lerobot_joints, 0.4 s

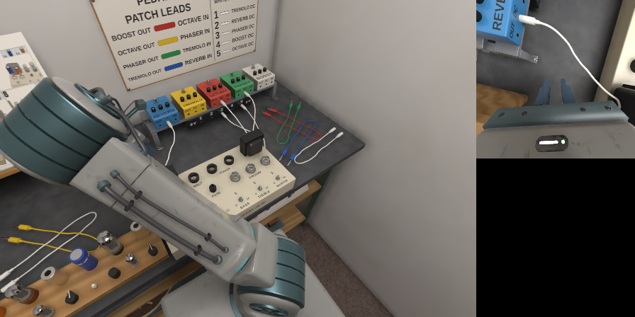R joints -49 39 -41 97 6 48 81, 591 111 102, 14 -32 -94, -93 -36 -2, 21. Torso joints 518. Base. Head -30 50. Camera -10 112 666, 56 -32 -76, -50 -87 0
{"j1.pos": -48.6, "j2.pos": 39.5, "j3.pos": -40.8, "j4.pos": 96.8, "j5.pos": 5.8, "j6.pos": 48.4, "j7.pos": 80.6, "grip.pos": 19, "t1.pos": 518.0, "forward.pos": 0.0, "left.pos": 0.0, "turn_left.pos": 0.0, "pan.pos": -29.9, "tilt.pos": 49.6}

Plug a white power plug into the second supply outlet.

{"j1.pos": -53.2, "j2.pos": 46.5, "j3.pos": -44.6, "j4.pos": 91.7, "j5.pos": 13.9, "j6.pos": 59.7, "j7.pos": 105.2, "grip.pos": 19, "t1.pos": 518.0, "forward.pos": 0.1, "left.pos": 0.0, "turn_left.pos": 0.0, "pan.pos": -29.9, "tilt.pos": 49.6}
